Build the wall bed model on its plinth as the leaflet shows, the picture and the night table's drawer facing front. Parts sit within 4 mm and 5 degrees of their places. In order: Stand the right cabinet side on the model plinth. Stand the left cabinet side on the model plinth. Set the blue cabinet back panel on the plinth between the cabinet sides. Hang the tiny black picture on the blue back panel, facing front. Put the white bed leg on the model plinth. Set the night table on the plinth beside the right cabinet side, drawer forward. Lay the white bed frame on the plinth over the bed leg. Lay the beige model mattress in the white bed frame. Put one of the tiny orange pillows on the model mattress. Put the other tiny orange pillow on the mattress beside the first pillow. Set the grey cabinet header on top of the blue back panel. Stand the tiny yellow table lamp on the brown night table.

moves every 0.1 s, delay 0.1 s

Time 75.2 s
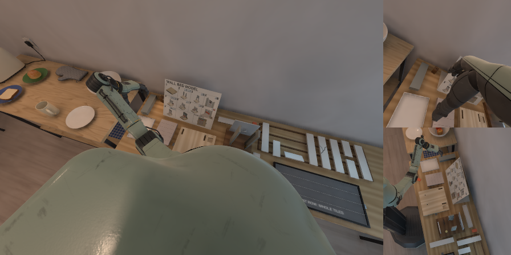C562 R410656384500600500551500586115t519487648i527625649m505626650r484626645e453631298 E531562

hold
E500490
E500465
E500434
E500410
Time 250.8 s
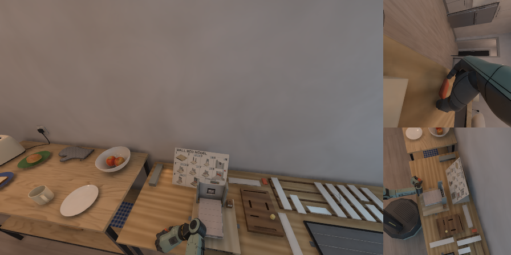C533 R457735319452571552426500432047t519511649i520602650m508552589r486549580e491673230 E470533

Rt500506500i500494500
Rt500509500i500491500
Rt500511500i500490500
Rt500503500i500497500
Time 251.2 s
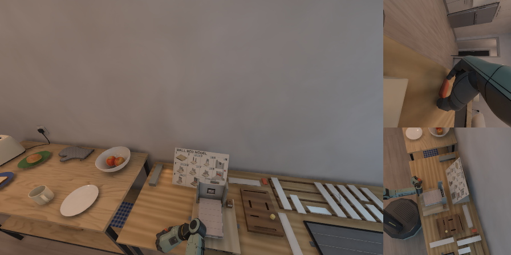C533 R458735319452571552426500432042t519514649i520598650m508552589r486549580e491673230 E470533

Rt501506499i501494499m500500497r500500497
Rt501509499i501491499m500500496r500500496
hold
Rt501510499i501490499m500500496r500500497
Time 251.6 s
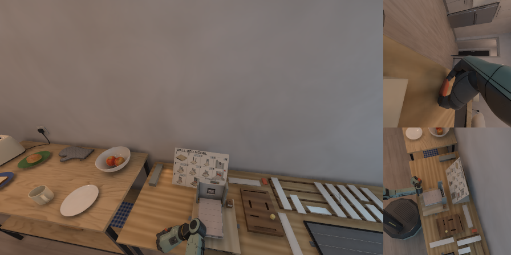C533 R458735319452571552426500432033t519520648i520591650m508552587r486549577e491673230 E470533

Rm500500496r500500497
R500499500t501510499i501490499r500500497
R500494500m500500496r500501497
R500488500r500501497
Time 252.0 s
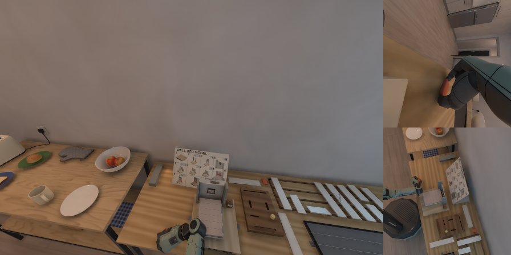C533 R458735319452571552426500432032t519520649i520591650m508552582r486549574e491673230 E470533

R500483500m501500496r500501497
R500482500
R500489500m500501497r500501497
hold
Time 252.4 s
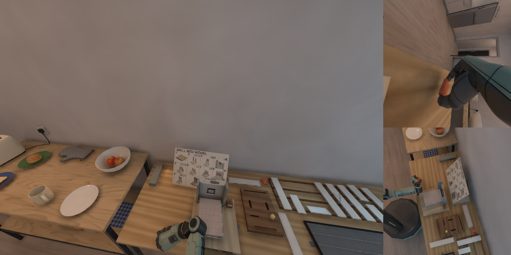C533 R458728319452571552426500432032t519520649i520591650m508552578r486550570e490673229 E470533

hold
R510494506500505500500
R521487512500511500500
R529482516499514500500
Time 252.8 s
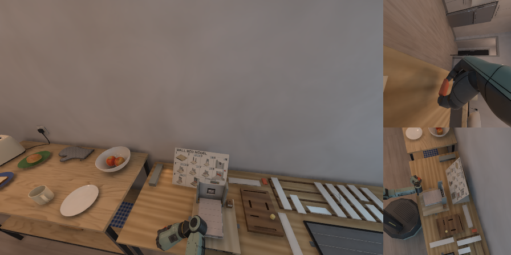C533 R459727320454571553424500435033t519520649i520591650m508553576r486551568e490673229 E470533

R533480519499515499500
R535479520499516499500
R535480520499517499500
R535482520499517499500
